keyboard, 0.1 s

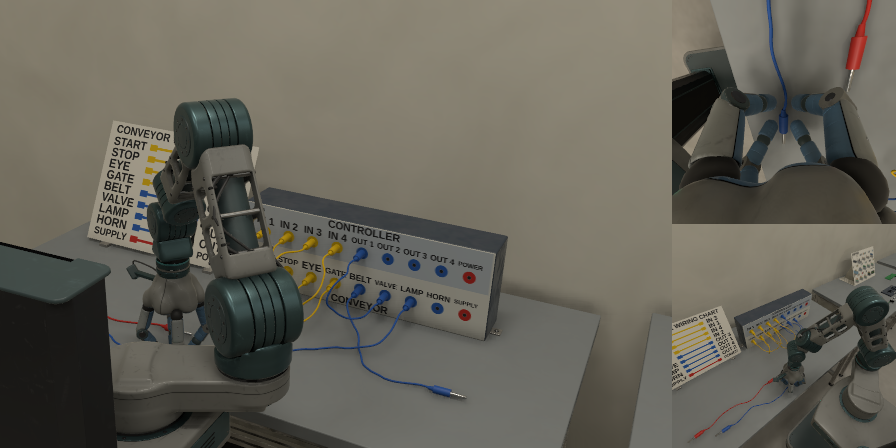R -265 796 1277, 0 100 -1, 96 0 27, 34, tips 0 -27 158, 27 0 157, 0 26 157, -26 0 158. Base. Camera 1625, 2 38 92, 100 -5 0

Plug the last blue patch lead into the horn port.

> f1
